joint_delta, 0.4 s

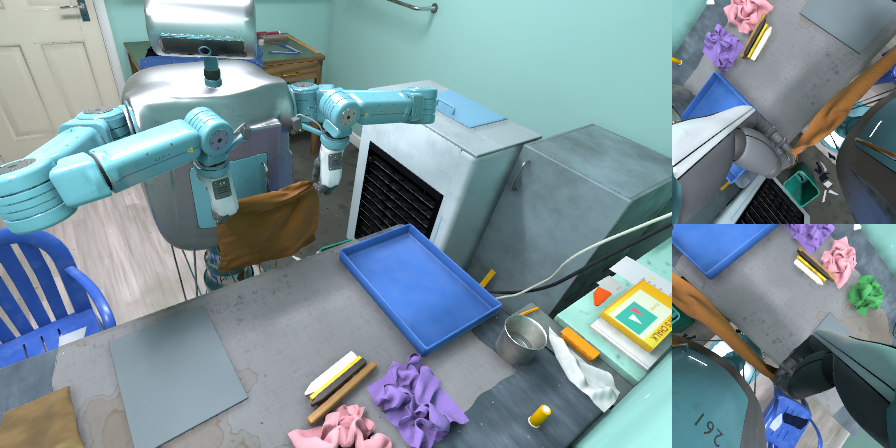R joints 108 29 -81 131 113 -93 102, 245 -70 271, -68 -2 -73, 73 3 -68, 0, tips 15 46 122, 18 56 125, 4 53 124. L joints 107 54 -79 140 115 -98 84, 245 183 270, -68 5 -73, -73 5 68, 0, tips 14 -42 122, 17 -57 124, 4 -56 124. Torso joints 299. Base. Camera 945 -253 814, -62 46 -64, 53 84 9

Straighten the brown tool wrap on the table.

R469502465515437518503500t504524488i502480490m500492496 L458506473519427523499500t504474487i503518492m501507496 B500500500
